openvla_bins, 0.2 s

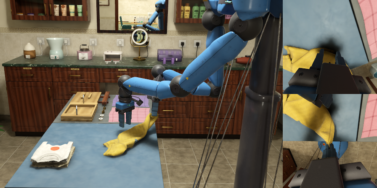R 68 105 1490, -10 99 6, -11 -7 99, 3. L -85 155 1479, -2 95 30, 65 -21 73, 40. Base. Camera 644, 2 -95 -30

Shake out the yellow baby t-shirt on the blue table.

128 128 128 128 128 128 0 131 134 132 128 142 133 109 128 128 128
